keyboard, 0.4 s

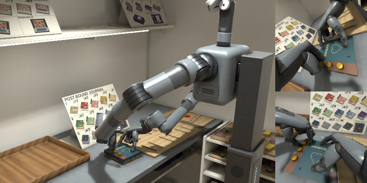R -36 760 1616, -37 85 -37, -66 4 75, 55, tips 19 -2 123, 28 94 125, 6 44 74, -13 41 65. L -112 755 1578, 2 100 6, -10 7 -99, 22, tips 16 -26 124, 25 -63 127, 6 -65 124, -13 -40 66. Base. Camera 806, 1 27 96, 100 -3 0

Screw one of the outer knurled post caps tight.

R> x2 L> e2 x22 thumb 5 -36 -17 index -1 17 -9 middle 0 18 -7 ring 0 0 -3
